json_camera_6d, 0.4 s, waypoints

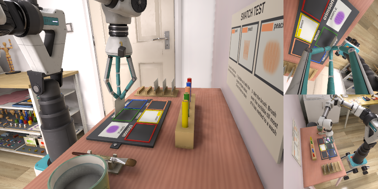R -78 5 601, -4 91 41, -96 -15 25, 0, tips 0 -6 199, 5 3 199, -4 3 199. Camera 1024, -7 -95 -31
{"arm": {"position": [-0.078, 0.005, 0.601], "rotation": [-0.294, 0.380, -0.877, -0.955, -0.152, 0.254], "gripper": 0.000, "thumb": [0.000, -0.006, 0.199], "index": [0.005, 0.003, 0.199], "middle": [-0.004, 0.003, 0.199]}}

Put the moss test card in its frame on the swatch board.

{"arm": {"position": [-0.079, 0.013, 0.604], "rotation": [-0.294, 0.381, -0.877, -0.955, -0.153, 0.254], "gripper": 0.003, "thumb": [0.000, 0.006, 0.195], "index": [-0.006, -0.006, 0.194], "middle": [0.007, -0.006, 0.194]}}
